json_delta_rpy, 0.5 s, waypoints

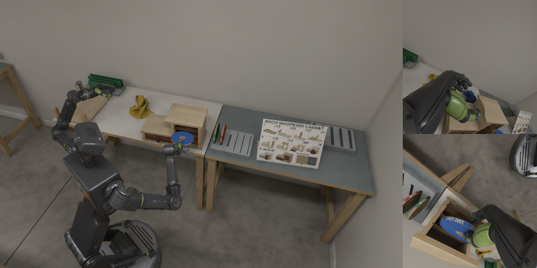R 576 -39 206, 83 55 -11, -11 -3 -99, 7, tips 15 36 125, 23 58 125, 6 58 125, -11 43 56, -22 42 51. L 400 408 459, 67 -69 -26, -72 -70 -1, 60, tips 15 -10 124, 21 -85 126, 4 -84 126, -13 -85 122, -28 -87 109. Base. Camera -190 -994 1528, 49 50 -71, 72 -70 1

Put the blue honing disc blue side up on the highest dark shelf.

{"right": {"position": {"x": 57.1, "y": 41.6, "z": -11.5}, "rotation": {"roll": 3.2, "pitch": -7.9, "yaw": -0.2}, "grip": 0.00, "thumb": {"thumb_x": 0.8, "thumb_y": 19.6, "thumb_z": -7.2}, "index": {"index_x": -1.3, "index_y": -9.2, "index_z": -2.9}, "middle": {"middle_x": -0.9, "middle_y": -10.0, "middle_z": -4.4}, "ring": {"ring_x": -0.2, "ring_y": 0.3, "ring_z": -0.3}, "little": {"little_x": 0.6, "little_y": -0.4, "little_z": 0.3}}, "left": {"position": {"x": 0.1, "y": 0.8, "z": -0.3}, "rotation": {"roll": -0.1, "pitch": 0.0, "yaw": 0.0}, "thumb": {"thumb_x": 0.1, "thumb_y": 0.3, "thumb_z": 0.0}, "middle": {"middle_x": 0.1, "middle_y": -0.7, "middle_z": 0.0}, "ring": {"ring_x": 0.0, "ring_y": -0.1, "ring_z": 0.0}, "little": {"little_x": -0.1, "little_y": 0.1, "little_z": 0.0}}, "base": {"forward": 0.0, "left": -0.1, "turn_left": 0.0}}
